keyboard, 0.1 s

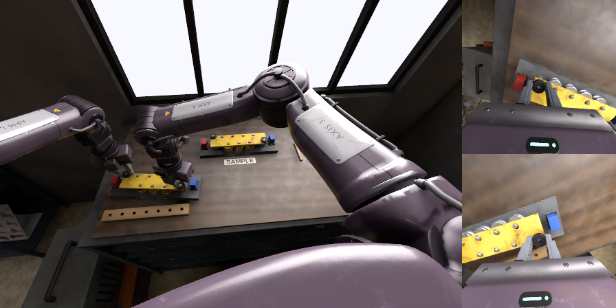R -176 579 316, 0 100 0, 97 0 -26, 26. L -385 581 364, 0 100 0, 96 0 28, 26. Base. Camera 662, 0 79 61, 100 0 0

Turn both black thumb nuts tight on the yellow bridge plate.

R> e12 x26 L> e3 x26
